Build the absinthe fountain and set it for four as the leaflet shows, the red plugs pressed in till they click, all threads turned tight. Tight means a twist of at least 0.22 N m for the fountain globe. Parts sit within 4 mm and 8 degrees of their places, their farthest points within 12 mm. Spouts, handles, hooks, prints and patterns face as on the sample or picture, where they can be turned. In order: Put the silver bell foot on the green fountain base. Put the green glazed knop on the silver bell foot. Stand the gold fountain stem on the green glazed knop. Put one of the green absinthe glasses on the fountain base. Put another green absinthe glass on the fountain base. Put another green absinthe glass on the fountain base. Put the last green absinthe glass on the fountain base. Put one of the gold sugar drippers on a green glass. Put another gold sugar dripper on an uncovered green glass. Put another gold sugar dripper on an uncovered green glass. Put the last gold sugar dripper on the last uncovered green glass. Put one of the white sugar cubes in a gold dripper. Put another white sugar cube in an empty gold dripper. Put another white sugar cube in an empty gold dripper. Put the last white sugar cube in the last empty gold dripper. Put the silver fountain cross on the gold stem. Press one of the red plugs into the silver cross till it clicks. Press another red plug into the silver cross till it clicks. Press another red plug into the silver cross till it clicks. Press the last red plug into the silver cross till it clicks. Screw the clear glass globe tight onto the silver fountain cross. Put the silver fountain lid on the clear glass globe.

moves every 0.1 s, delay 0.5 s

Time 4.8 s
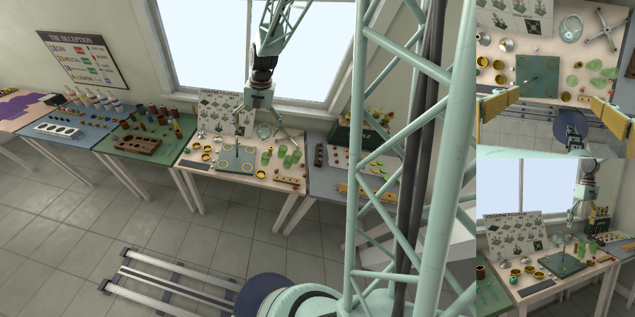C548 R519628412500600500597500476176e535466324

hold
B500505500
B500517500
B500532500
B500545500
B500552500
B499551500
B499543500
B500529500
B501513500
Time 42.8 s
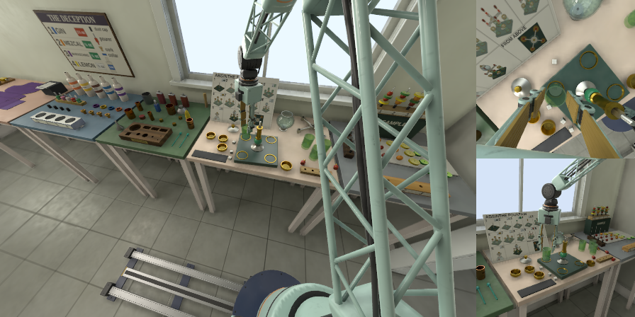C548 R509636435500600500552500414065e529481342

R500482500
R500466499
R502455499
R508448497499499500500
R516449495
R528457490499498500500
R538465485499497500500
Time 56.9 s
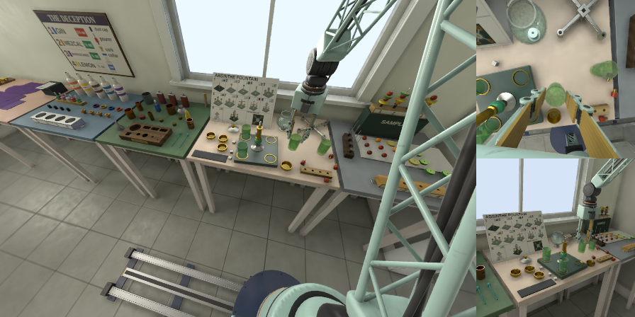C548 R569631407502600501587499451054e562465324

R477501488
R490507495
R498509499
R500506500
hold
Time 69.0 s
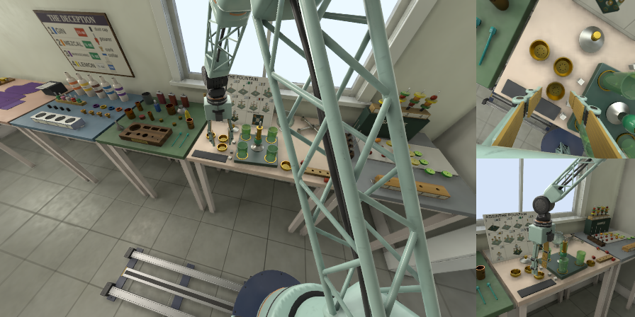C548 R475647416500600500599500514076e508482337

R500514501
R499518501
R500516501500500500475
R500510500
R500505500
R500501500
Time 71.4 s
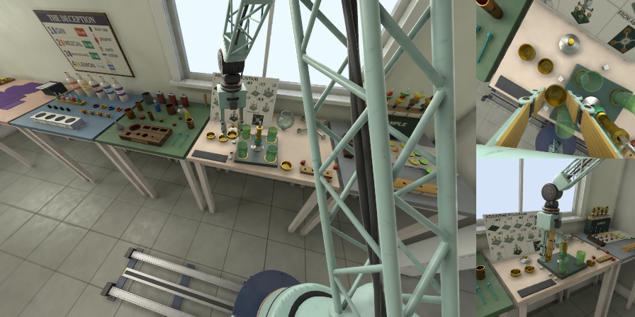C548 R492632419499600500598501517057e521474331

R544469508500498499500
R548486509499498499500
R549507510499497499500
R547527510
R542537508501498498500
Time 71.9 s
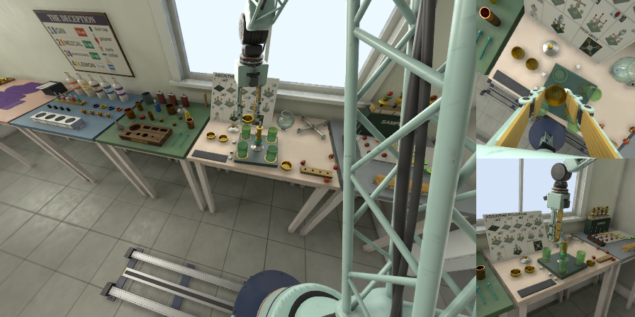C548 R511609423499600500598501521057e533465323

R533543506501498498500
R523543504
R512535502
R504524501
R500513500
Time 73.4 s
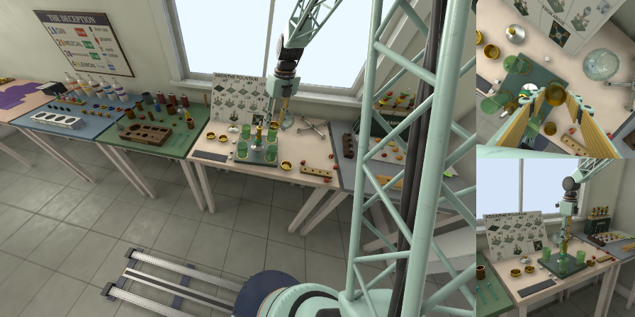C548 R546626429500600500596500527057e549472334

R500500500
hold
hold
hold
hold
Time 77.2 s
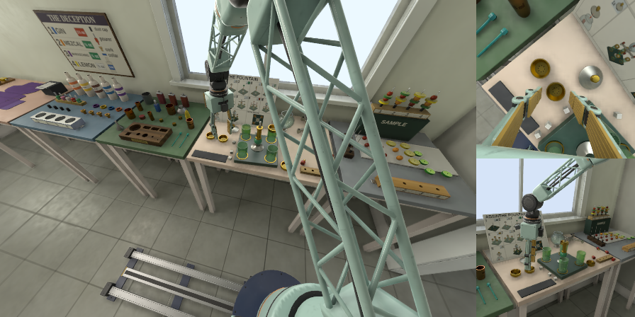C548 R475648435500600500586500551076e508492347

hold
R500500500
hold
R500500500500500500493
hold
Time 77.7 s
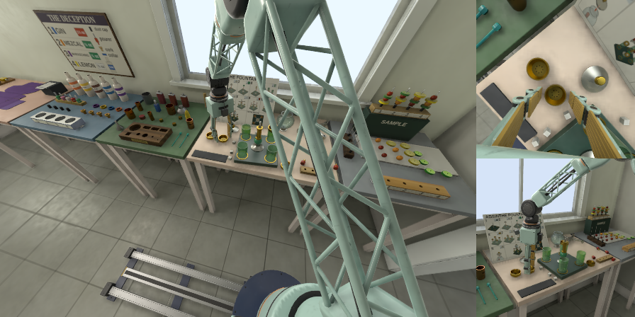C548 R475655436500600500586500551075e507496350

R500500500500500500504
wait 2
R500492500
R501482500
R503466498
R507456495499502500500
R514449490499503500500
R521451486499505500500
R527456482499506500500
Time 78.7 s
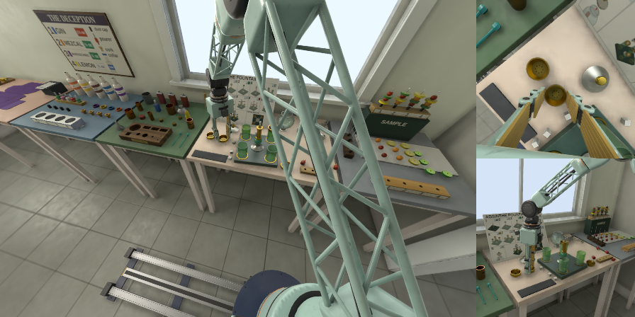C548 R475655436500600500586500551057e507496350

R532461479499507499500
R536464476498508499500
R538466475498508499500
R538467475498508499500
R538468475498509499500
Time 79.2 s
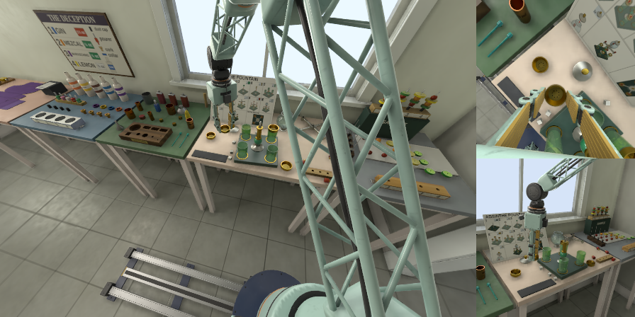C548 R480633432500600501588500547057e514482339

R539467474498509499500
R540469474498509499500
R541476473498509499500
R543487471498510498500
R544504471498510498500
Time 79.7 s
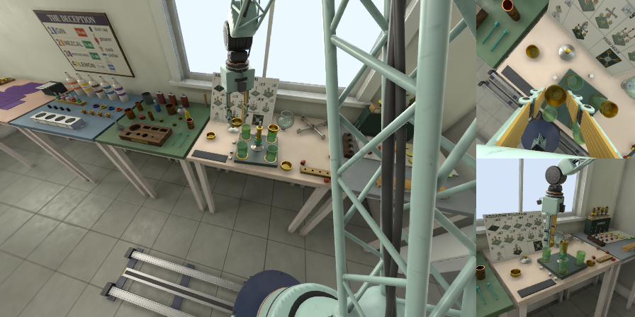C548 R498614420499600502594500535057e526466323

R542519472499509498500
R539532475498508499500
R535537477499508499500
R528541483499506498500
R519540487499504498500
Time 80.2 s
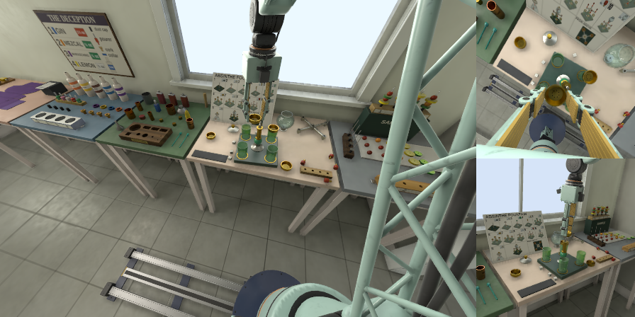C548 R519600406499600501598501519057e538455306

R510532493
R503520497500501499500
R500511499
R500507500
hold
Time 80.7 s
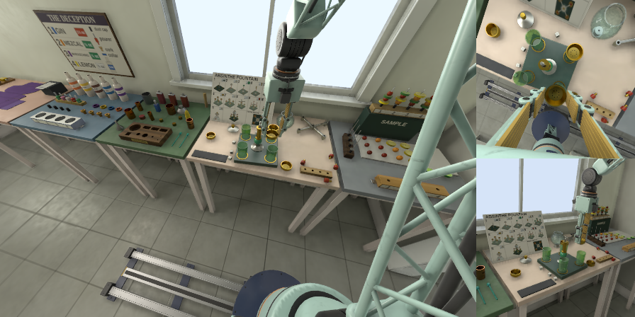C548 R538615394498600500600501504057e546454305

hold
hold
hold
R500505500
R500510500
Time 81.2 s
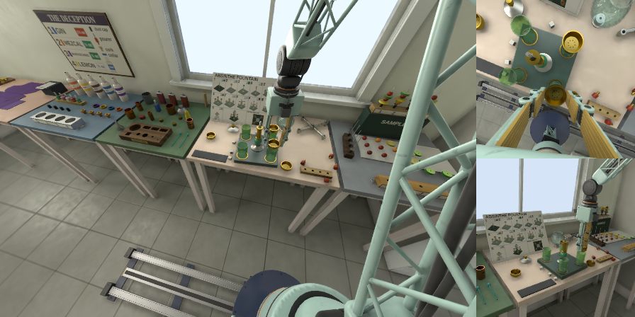C548 R541626392500600500600500502057e546457311

R500513500
R500511499500500500513
hold
R499503500
hold
hold
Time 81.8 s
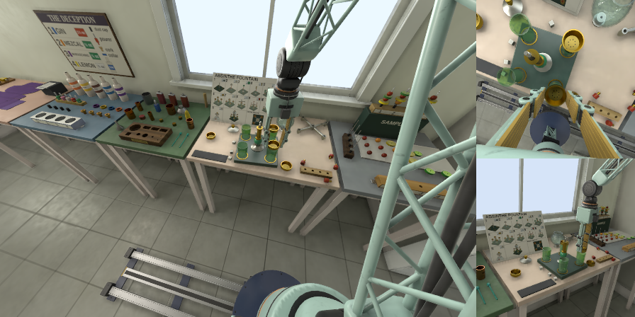C548 R541628392500600500600500502057e546457312

hold
hold
hold
R500492500
R499482501
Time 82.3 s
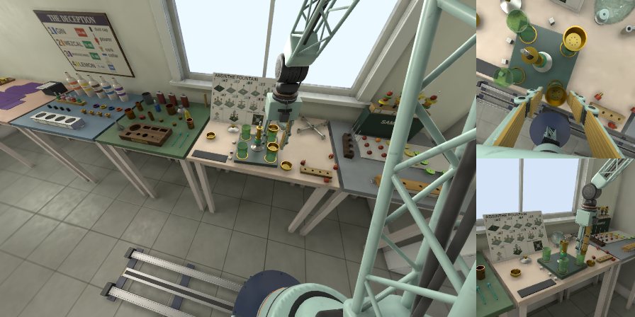C548 R540631392500600500600500502070e546458314

R495467503
R489458507
R479454512
R471458517500500500506
R464464521
R460470524
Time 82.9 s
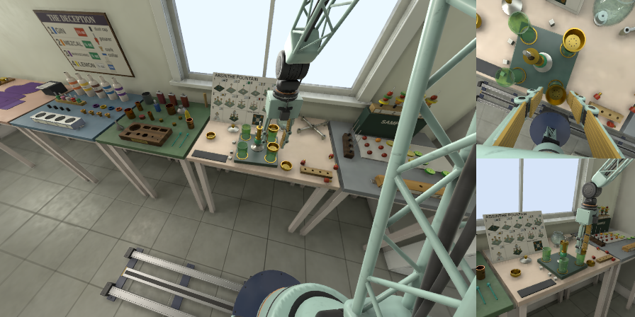C548 R540628392500600500600500502070e546457312

R456479526
R453489527
R453502528
R454515527
R456525526
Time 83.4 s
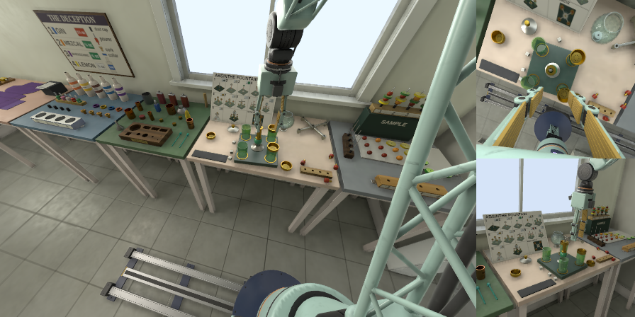C548 R531608398500600501600500502070e542453304

R457530525
R459533524
R459534524
R460533524
R459533524
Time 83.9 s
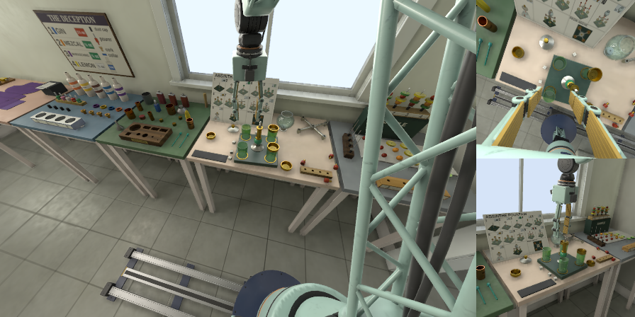C548 R506603412501600500600499502076e531460314

R459534524
R459533524
R460533524
R460534523
R464534521
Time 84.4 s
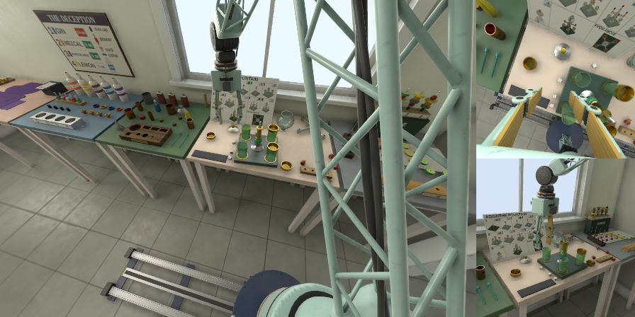C548 R484618425501600499600499502076e517473330

R470534518
R482528511
R492521505
R498512501
R499507500
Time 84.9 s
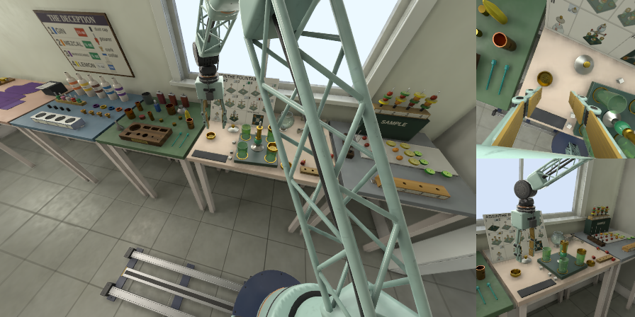C548 R464635437501600499600499502076e504491344

hold
hold
hold
R500507501
R499514502
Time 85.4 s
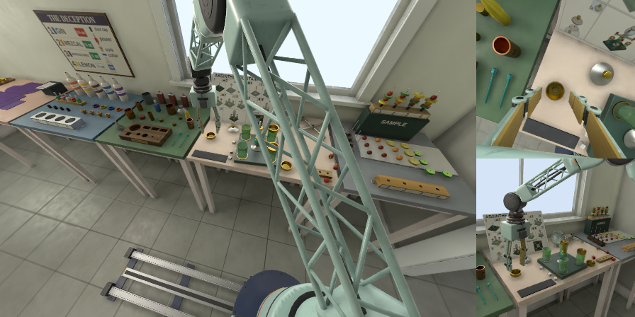C548 R455647442501600500600499502076e497501350

R499518501
R499516500500500500475
R500510500
R500506501
hold
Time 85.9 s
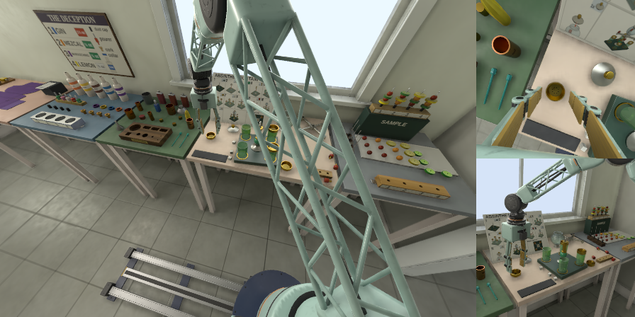C548 R455648442500600501600500502076e497501351

hold
hold
hold
R500500500500500500494
hold
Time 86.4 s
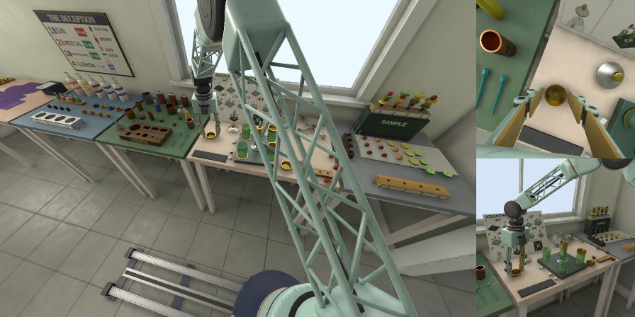C548 R455655442500600500600500502065e496505353

hold
R500493499
R502486497
R511480490500499500500
R520478483
R528475474499499500500
R533471470498498500500
R535471469498498499500
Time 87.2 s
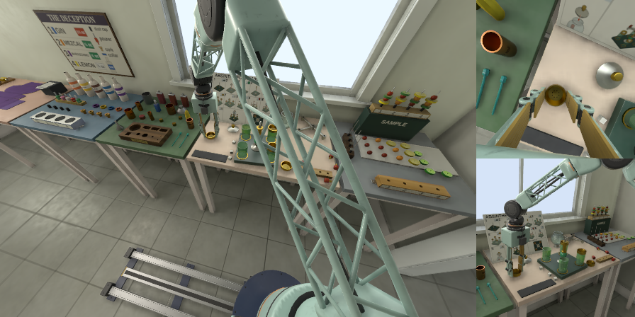C548 R455654442500600500600500502056e496504352

R534471469498498499500
R534471469
R535471468498498498500
R535473467
R536476467497498499500
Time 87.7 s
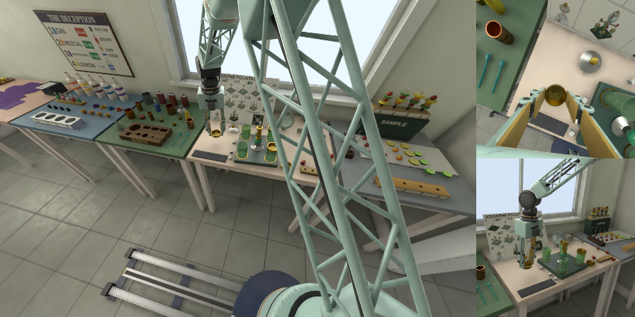C548 R468641431499600502600501505056e505489343

R538483466497498499500
R539490465
R534497469498499498500
R527500476498498498500
R516505486
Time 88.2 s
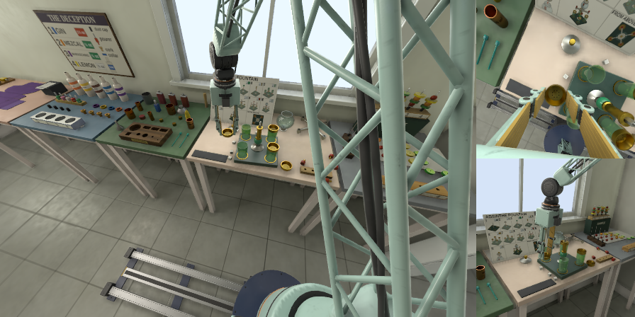C548 R486627414499600502600501508056e517471327

R508508494
R502508499
R500506500
hold
hold
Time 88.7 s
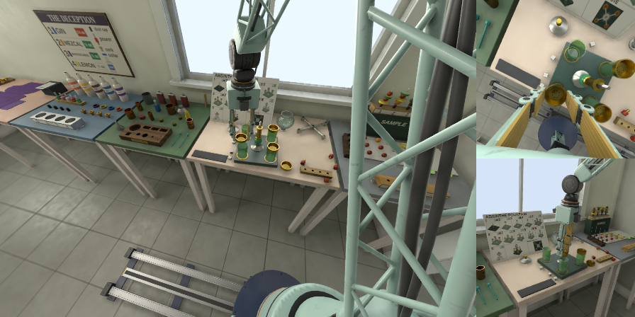C548 R502623399499600501599501511056e528460314

hold
R500505500
R499510500
R499512500
R500510499501500500514
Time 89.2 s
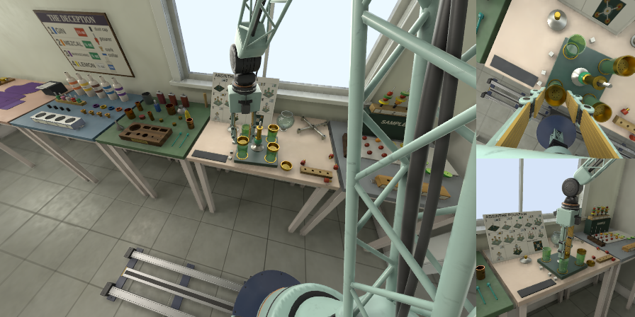C548 R503626398500600499599500511056e528461316

R500506499
R500503500
hold
hold
hold
R500492500
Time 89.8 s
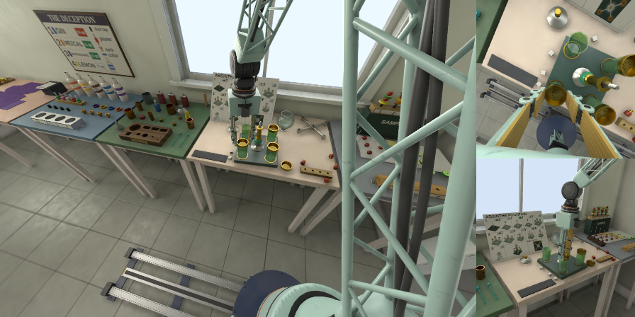C548 R503630398500600500599500511056e527463318

R503483499
R514475496500496500500
R526473493500491500500
R539476489499487500500
R547480487499485500506
R552488486499484500500
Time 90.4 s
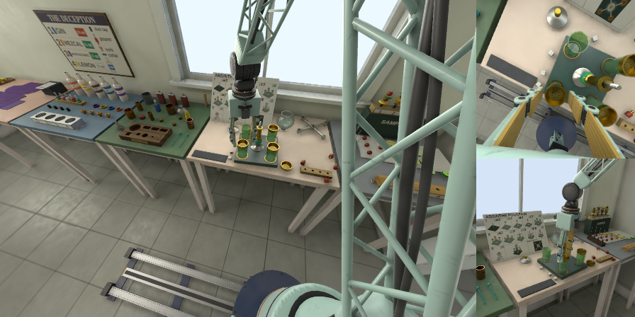C548 R503630398500600500599500511070e527462317

R553494485499483499500
R554503485499483499500
R552511486500483498500
R550520486500484498500
R547527487499485498500
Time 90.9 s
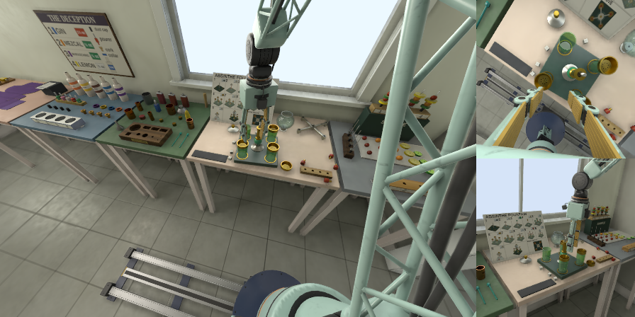C548 R515619395500600501597500525070e537455307

R541536489499487498500
R533542491500489498500
R521546493500493498500
R513544496500496498500
R505535498
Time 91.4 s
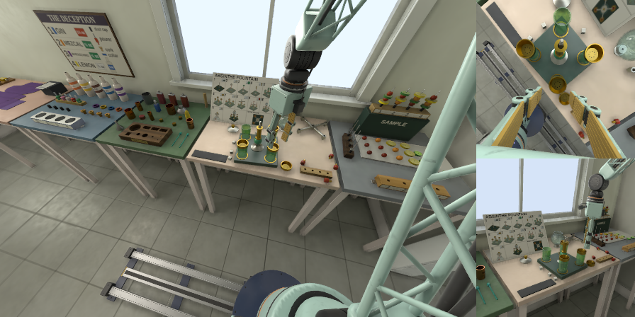C548 R545620387498600501583501555076e550452303

R501522500
R499512500
R500506500
R500502499
hold
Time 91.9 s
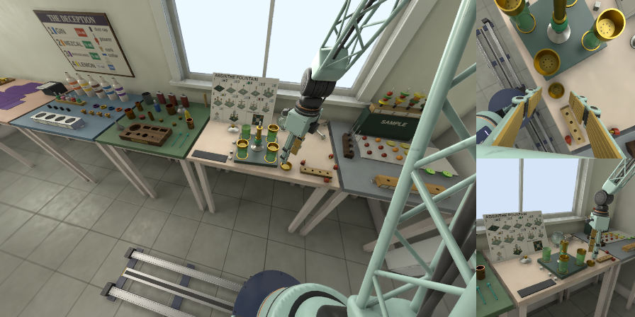C548 R560641382498600500573501569076e557459316

hold
hold
R500507500
R500514500
R500518500
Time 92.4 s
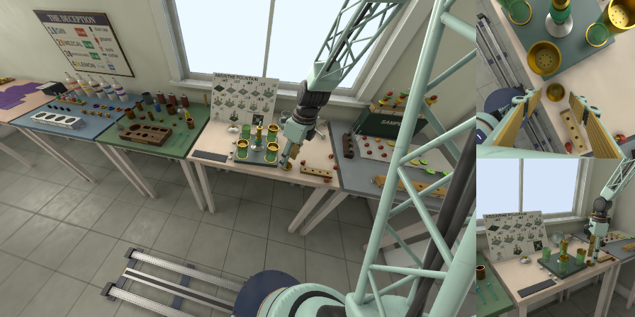C548 R560648382499600500573500569076e557462321

R500516500500500500475
R500510500
R500505500
hold
R500501500
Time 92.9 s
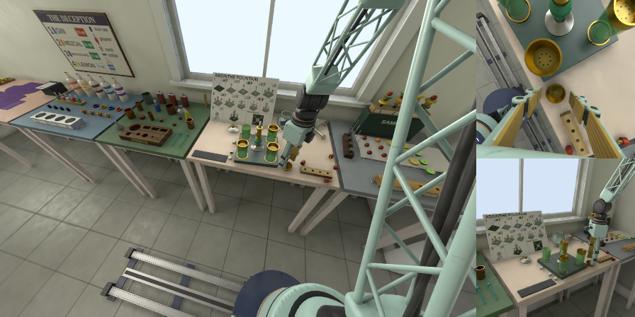C548 R560651382500600500573500569076e557464323

hold
R500501500500500500493
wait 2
R500492500
R500482500500500500504
R500465499
R500453501
R500444500
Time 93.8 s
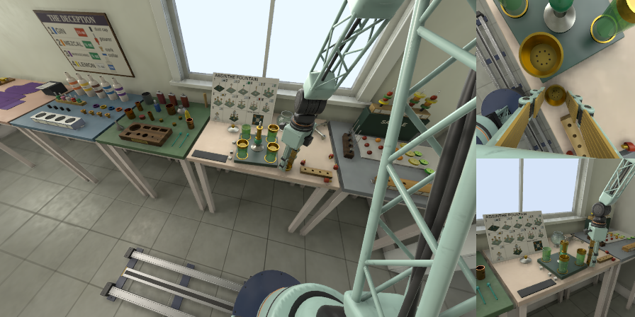C548 R560655382500600500573500569057e557466327

R500443501
R497443503
R494444506
R487448514
R480453521
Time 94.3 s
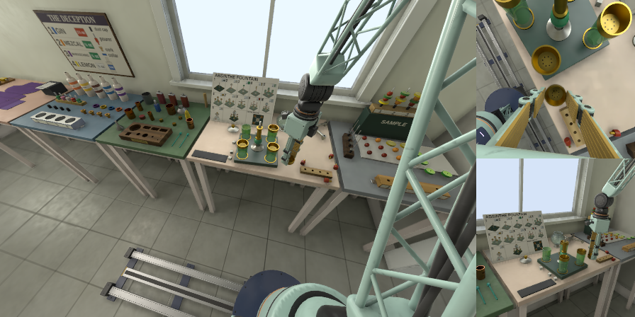C548 R560642382500600501573500569057e557460316

R472462529
R467471534499499500500
R463482539
R461489542
R460493542
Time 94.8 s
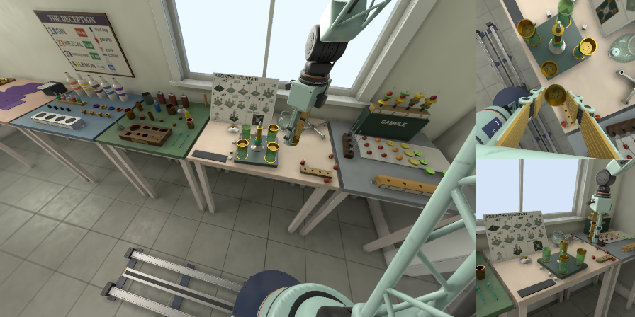C548 R556610386500600501573499569057e554450297

R459495543
R460497542502499501500
R460500543
R460508541
R463519539
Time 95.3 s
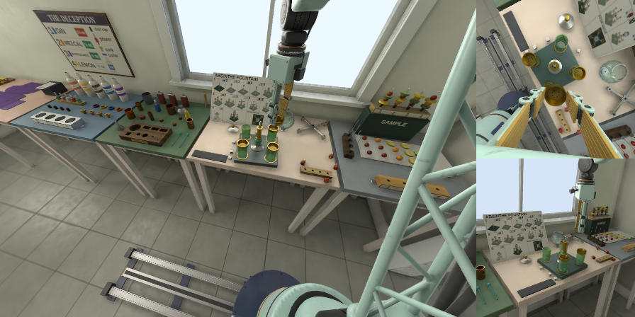C548 R539598405501600498572500569057e547453303

R469533533502499502500
R476544525
R485550516
R492548509
R497538503
